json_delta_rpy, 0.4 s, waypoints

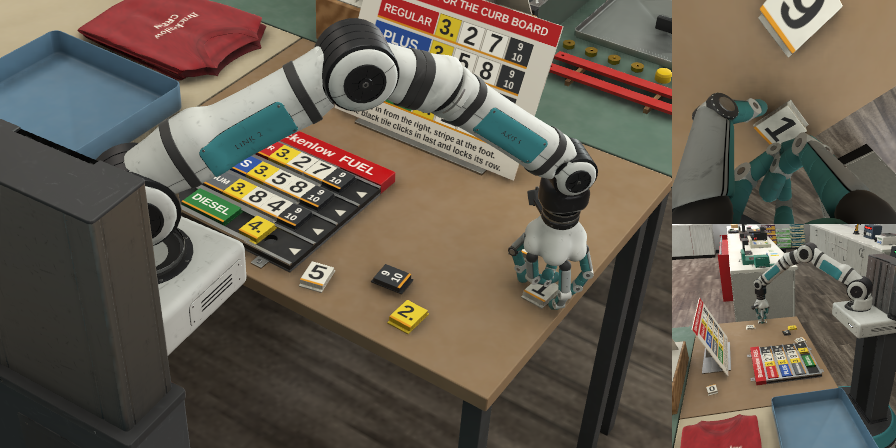R 529 -450 20, 0 2 -100, -14 -99 -2, 58, tips 0 -45 147, -20 7 93, 19 27 147, -19 27 147, 13 4 121. Base. Camera -823 -895 1280, 65 42 -63, 54 -84 0

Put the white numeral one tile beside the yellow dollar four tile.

{"arm": {"position": {"x": 0.5, "y": 0.0, "z": -4.0}, "rotation": {"roll": -0.1, "pitch": -0.1, "yaw": 0.0}, "thumb": {"thumb_x": 0.0, "thumb_y": 0.2, "thumb_z": 0.0}, "index": {"index_x": 0.0, "index_y": -0.3, "index_z": 0.6}, "middle": {"middle_x": -0.1, "middle_y": -0.1, "middle_z": 0.0}, "ring": {"ring_x": 0.1, "ring_y": 0.0, "ring_z": 0.0}, "little": {"little_x": 1.7, "little_y": 0.4, "little_z": -1.9}}}
